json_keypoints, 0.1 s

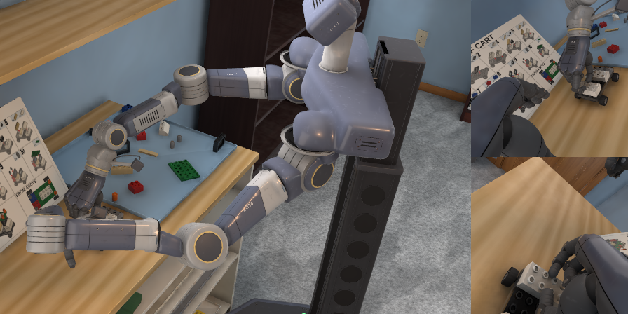R 581 143 57, 0 2 -100, 37 93 2, 8, tips 17 30 107, 18 62 108, 7 45 63, -10 43 56, -22 42 51. L 583 337 170, -11 -34 -94, -50 83 -24, 96, tips 15 12 123, 21 -106 124, 4 -106 125, -13 -107 122, -28 -104 102. Base. Camera 258 1388 1098, -1 -85 -53, -99 -5 11
{"right": {"points": [580.8, 141.0, 176.8, 575.8, 130.2, 56.6, 586.0, 156.2, 57.1], "thumb": [17.4, 30.4, 106.9], "index": [18.4, 61.9, 108.0], "middle": [6.5, 44.8, 63.2], "ring": [-10.0, 43.2, 55.9], "little": [-21.9, 42.0, 51.1]}, "left": {"points": [596.4, 376.8, 282.3, 554.3, 384.9, 156.1, 612.0, 288.2, 183.9], "thumb": [15.1, 12.0, 123.1], "index": [21.1, -105.7, 124.2], "middle": [4.0, -106.2, 125.3], "ring": [-12.5, -106.9, 121.5], "little": [-28.1, -104.4, 102.2]}, "base": [0.0, 0.0, 0.000]}

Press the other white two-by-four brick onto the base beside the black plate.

{"right": {"points": [581.1, 143.1, 172.9, 578.0, 133.8, 52.9, 585.4, 152.4, 52.9], "thumb": [18.1, 38.1, 103.1], "index": [19.8, 53.2, 103.6], "middle": [6.6, 44.8, 63.2], "ring": [-10.1, 43.5, 55.6], "little": [-21.5, 42.1, 51.3]}, "left": {"points": [596.4, 377.1, 282.1, 554.3, 385.2, 155.9, 612.0, 288.5, 183.8]}}
